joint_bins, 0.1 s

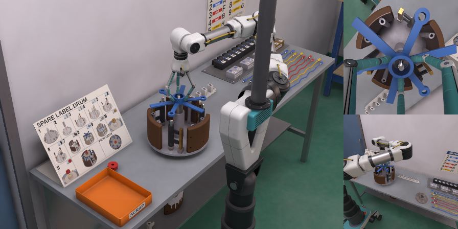R joints 116 54 -105 128 104 -85 58, 469 -192 250, 2 1 -100, 97 24 2, 48, tips 0 -29 198, 26 16 199, -26 16 199. Torso joints 395. Base. Camera -716 1335 1463, 52 -65 -56, -78 -63 1

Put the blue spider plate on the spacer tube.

125 128 126 129 124 130 129 48 128 128 128 128 128 128 128 128 128 128 128 128 128
